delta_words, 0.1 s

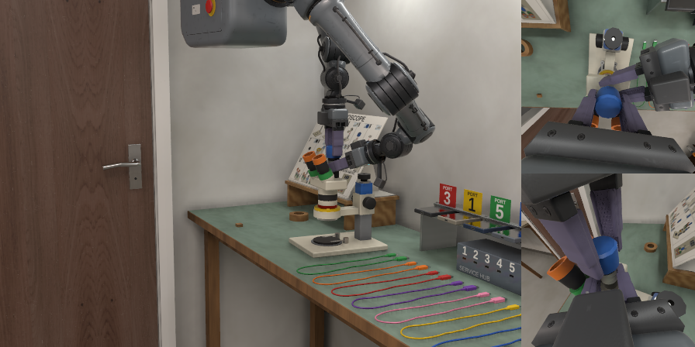R 217 284 1873, -72 38 59, 63 -1 78, 32. L 212 238 1877, 1 100 1, 27 0 -96, 43. Base. Camera 528, 0 16 99, 100 0 0

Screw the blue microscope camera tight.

R right 1 tipaway 0 close 32 L left 1 down 1 near 1 cw 8 close 10 B500500500
